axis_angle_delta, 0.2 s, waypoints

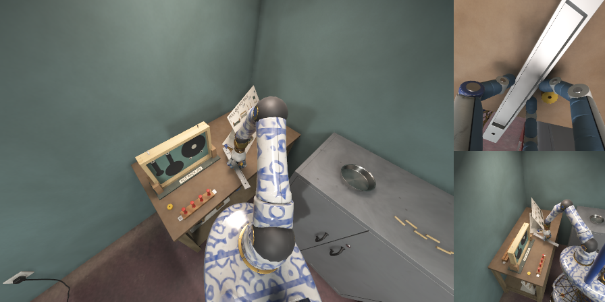R 513 -44 37, -1 7 -100, 20 -98 -7, 35, tips 0 -32 146, 17 14 144, -18 14 144. Base. Camera 14 134 835, 61 -14 -78, -22 -97 0

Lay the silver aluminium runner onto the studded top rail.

position: 0.0 0.0 1.0; rotation: 0.52 0.85 -0.10 0.1; gripper: 2.1; thumb: 0.0 1.2 -0.4; index: -0.4 -0.7 -0.2; middle: 0.4 -0.6 -0.2
base: 0.0 0.0 0.0
